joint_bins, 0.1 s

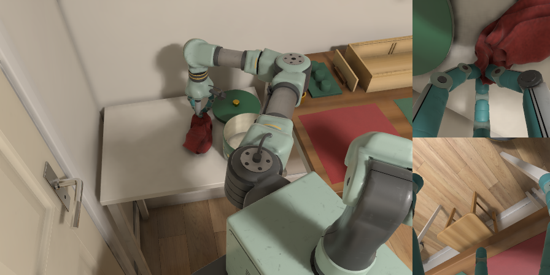R joints 89 4 -78 107 -133 127 148, 379 59 154, 0 0 -100, 0 100 0, 142, tips 0 -82 147, 71 41 147, -71 41 147. L joints 84 34 96 95 62 106 70, 175 684 52, 0 0 -100, -60 -80 0, 4, tips 0 12 146, 8 -3 147, -8 -3 147. Torso joints 292. Base. Camera -197 -73 884, 30 58 -75, 87 -50 -4

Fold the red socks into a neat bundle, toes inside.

128 128 128 128 128 128 128 255 128 128 128 128 128 128 128 128 128 135 127 124 139 123 127 118 8 128 128 128 128 128 128 128 128 128 128 128 128 128
